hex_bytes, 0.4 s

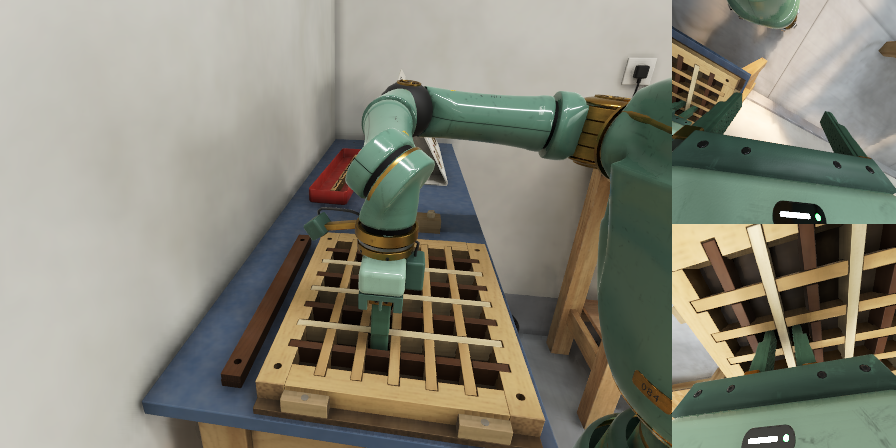R 56 340 412, 0 100 0, 17 0 99, 24. L 263 140 165, 0 100 0, 18 0 -98, 110. Base. Camera 361, 0 42 91, 100 0 0

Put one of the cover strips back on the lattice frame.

7FA8087D2800800800C7F800800800800800800000800800800
